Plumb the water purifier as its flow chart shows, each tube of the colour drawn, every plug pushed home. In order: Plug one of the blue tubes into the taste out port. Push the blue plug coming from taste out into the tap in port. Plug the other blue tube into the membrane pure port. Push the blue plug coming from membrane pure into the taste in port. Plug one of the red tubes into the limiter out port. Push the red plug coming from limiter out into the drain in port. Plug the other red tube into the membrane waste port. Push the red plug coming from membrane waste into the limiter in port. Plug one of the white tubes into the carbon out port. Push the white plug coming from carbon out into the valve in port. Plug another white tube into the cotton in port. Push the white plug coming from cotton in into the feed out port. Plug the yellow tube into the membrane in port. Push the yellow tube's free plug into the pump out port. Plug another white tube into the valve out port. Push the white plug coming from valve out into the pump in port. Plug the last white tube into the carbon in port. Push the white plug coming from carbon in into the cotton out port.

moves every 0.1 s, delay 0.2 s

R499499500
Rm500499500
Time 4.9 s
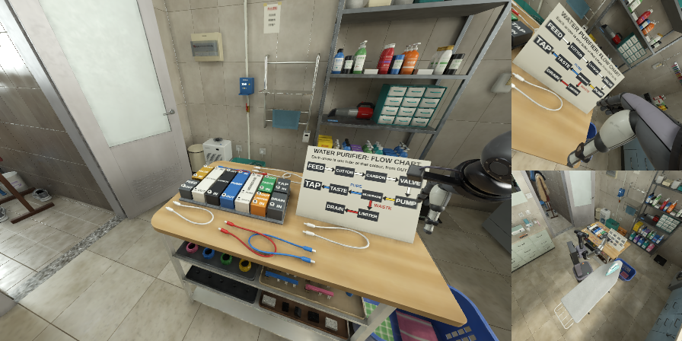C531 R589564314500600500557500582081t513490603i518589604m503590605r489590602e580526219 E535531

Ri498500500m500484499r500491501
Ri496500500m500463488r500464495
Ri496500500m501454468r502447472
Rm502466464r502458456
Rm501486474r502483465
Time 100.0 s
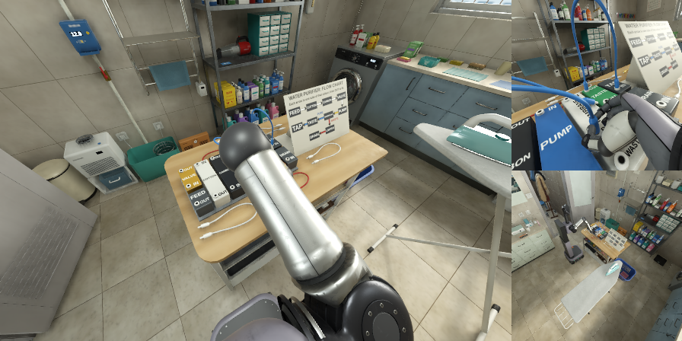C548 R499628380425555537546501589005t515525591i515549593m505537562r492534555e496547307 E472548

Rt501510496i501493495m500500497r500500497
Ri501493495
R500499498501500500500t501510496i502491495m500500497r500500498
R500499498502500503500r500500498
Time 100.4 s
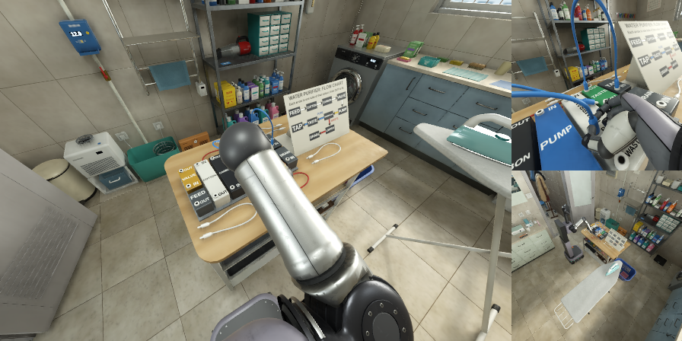C548 R499629380425555537546501589004t515526590i516548591m506537561r492534554e496547307 E472548

R501499498504500505500m500500497r500500498
Ri499491495r500500498
hold
Rm500500498r500501498
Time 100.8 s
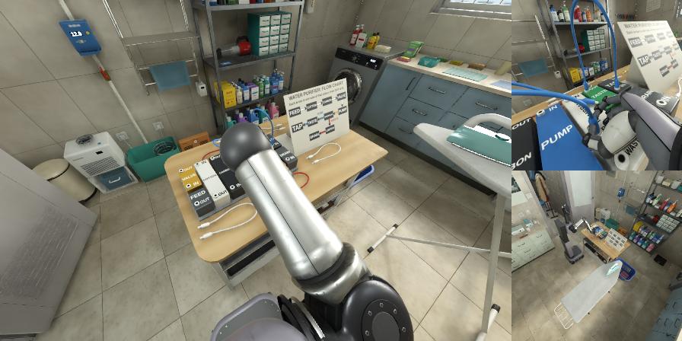C548 R499629380424553538545501589003t515526590i519547591m506537557r492534551e496548308 E472548

R500500499501500500500
hold
Rm500501498r500501498
hold
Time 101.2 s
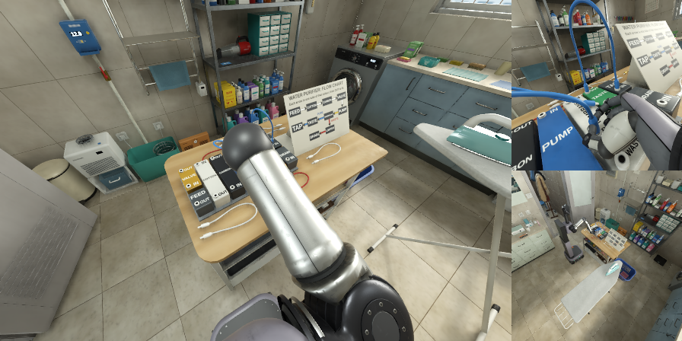C548 R499628380423550539545500589004t515526590i516548592m506537555r492535549e497548308 E472548

Rt502512494i502488492
R499500499501500499500t503520488i503481486r500500501
R499501499503500498500t504525483i505477480r500500501
R499503499505500497500t504526483
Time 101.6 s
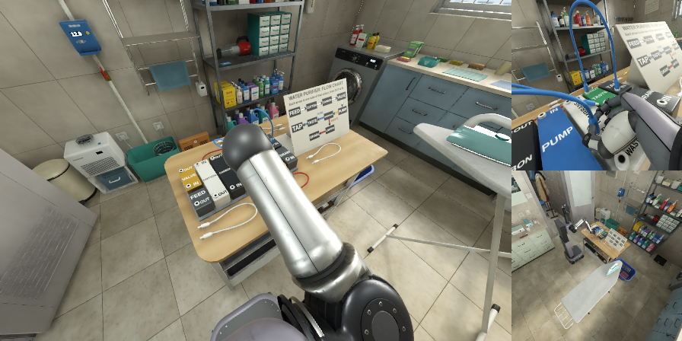C548 R499628380423550540545499589004t515526590i516548592m506538553r492536547e497549308 E472548

R500504498506500497500t504527482i506476480r500501499
R501505498505500497500
R501506497504500498500i506476479
R501506497504500498500
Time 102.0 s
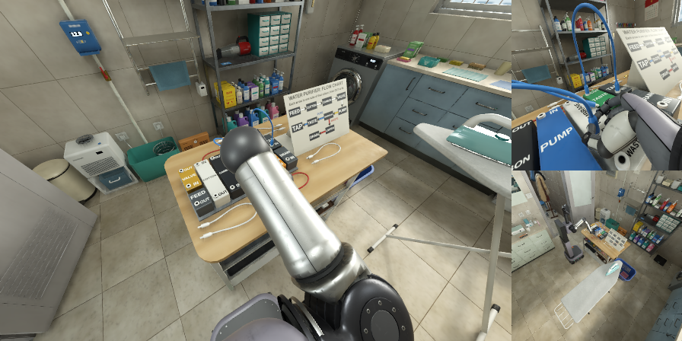C548 R499629381424550542545494589004t516527591i516548592m506538553r492536548e495550308 E472548

R500507497504500498500
R498508498503500497500
R497508498503500497500
R496509498503500498500
